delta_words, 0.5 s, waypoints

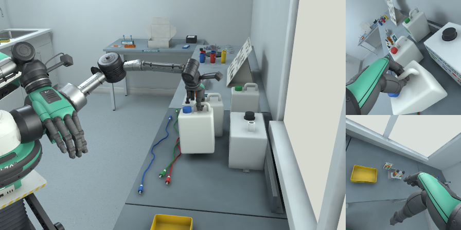R -262 374 682, 0 100 0, 77 0 -64, 96, tips 15 -12 123, 21 106 124, 4 106 125, -13 107 122, -28 104 102. L 95 528 1225, 1 100 0, -22 1 -97, 0, tips 15 -49 121, 24 -51 124, 8 -57 125, -10 -43 56, -22 -42 51. Base. Camera 1600, -1 41 91, 100 2 0

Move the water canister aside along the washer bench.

R left 4 near 2 tipaway 0 L left 6 up 9 near 46 tipaway 0t507465475i495519490m496519488r500500500l501501501 B500500500
